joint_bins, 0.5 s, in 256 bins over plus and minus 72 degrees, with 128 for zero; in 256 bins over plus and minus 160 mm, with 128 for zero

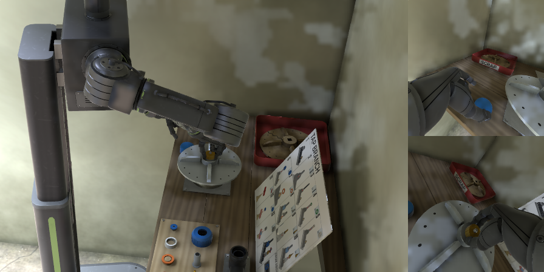R joints 75 16 -123 115 21 -75 113, 380 13 103, -1 1 -100, 98 21 0, 23, tips 13 21 104, 20 55 105, 5 56 105, -8 33 49, -18 33 45. L joints -42 28 -15 123 -38 -27 117, 313 176 74, 47 -57 -67, -77 -63 -1, 43, tips 13 -1 105, 13 -77 106, 5 -36 62, -9 -34 55, -18 -33 50. Torso joints 900. Base. Camera 93 -1470 1279, 14 79 -59, 99 -13 6

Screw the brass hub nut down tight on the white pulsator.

148 139 110 126 118 204 69 97 126 120 129 128 132 129 128 132 129 128 128 130 128 128 129 128 128 128 129 128 128 128 137 128 128 128 128 128 128 128 128 128 128 128 128 128 128 128 127 128 128 128
